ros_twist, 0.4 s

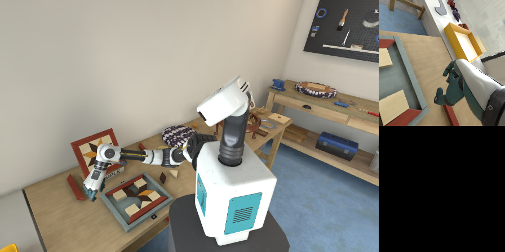R 464 -354 93, 11 -4 -99, 42 91 1, 21, tips 17 21 107, 17 72 108, 7 44 74, -10 40 66, -21 39 60. Base. Camera 260 405 884, -25 -84 -48, -97 25 7

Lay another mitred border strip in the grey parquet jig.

twist: {linear: {x: 0.118, y: -0.105, z: -0.039}, angular: {x: -0.04, y: -0.06, z: -0.69}}
gripper: {position: 0.021}
thumb: {thumb_x: 0.000, thumb_y: 0.000, thumb_z: 0.000}
index: {index_x: 0.000, index_y: 0.000, index_z: 0.000}
middle: {middle_x: 0.000, middle_y: 0.000, middle_z: 0.000}
ring: {ring_x: 0.000, ring_y: 0.000, ring_z: 0.000}
little: {little_x: 0.000, little_y: 0.000, little_z: 0.000}
cmd_vel: {linear: {x: 0.000, y: 0.000}, angular: {z: 0.000}}
